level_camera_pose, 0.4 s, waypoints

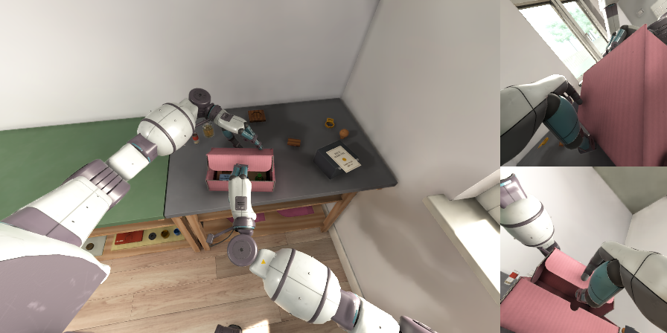R -35 590 423, 1 40 91, 2 -91 40, 10, tips 21 36 153, 24 78 153, 9 55 93. L -4 617 571, 52 83 -18, -72 54 44, 57, tips 21 -5 153, 21 -112 154, 9 -54 92. Base. Camera 711, 0 79 61, 100 0 0
R491648356501540591502409540010t500500500i500500500m500500500 L499654393552583482428554544057t500500500i500500500m500500500 B500500500

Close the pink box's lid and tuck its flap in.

R491654355502559581502419559010i499501501m500499500 L499655392545587481428548551057t505500500
